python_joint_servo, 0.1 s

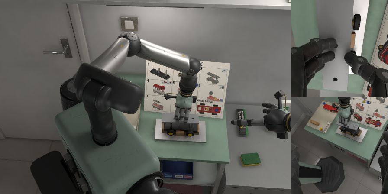R joints 90 49 -68 93 -73 40 159, 550 -109 511, -9 78 -61, 97 -8 -24, 126, tips 0 -75 145, 23 74 147, 0 74 147, -23 74 147. L joints 83 35 -108 79 -72 4 3, 541 248 138, -13 -1 -99, 66 75 -9, 14, tips 0 17 142, 23 -14 143, 0 -15 144, -23 -32 148. Torso joints 907. Base. Camera -109 -486 1443, 34 54 -77, 83 -56 -3
right.servo_j([1.568, 0.864, -1.187, 1.624, -1.282, 0.693, 2.777])
right.gripper.move(0.126)
right.move_thumb(0.000, -0.075, 0.145)
right.move_index(0.023, 0.074, 0.147)
right.move_middle(0.000, 0.074, 0.147)
right.move_ring(-0.023, 0.074, 0.147)
left.servo_j([1.455, 0.610, -1.889, 1.385, -1.257, 0.073, 0.057])
left.gripper.move(0.014)
left.move_thumb(0.000, 0.017, 0.142)
left.move_index(0.023, -0.014, 0.143)
left.move_middle(0.000, -0.015, 0.144)
left.move_ring(-0.023, -0.032, 0.148)
torso.move(0.907)
base.move(0.000, 0.000, 0.000)

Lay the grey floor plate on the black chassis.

right.servo_j([1.566, 0.865, -1.186, 1.627, -1.281, 0.692, 2.779])
left.servo_j([1.451, 0.587, -1.905, 1.333, -1.242, 0.093, 0.023])
left.gripper.move(0.000)
left.move_thumb(0.000, 0.005, 0.136)
left.move_index(0.023, -0.013, 0.144)
left.move_middle(0.000, -0.014, 0.144)
left.move_ring(-0.023, -0.014, 0.143)
torso.move(0.908)
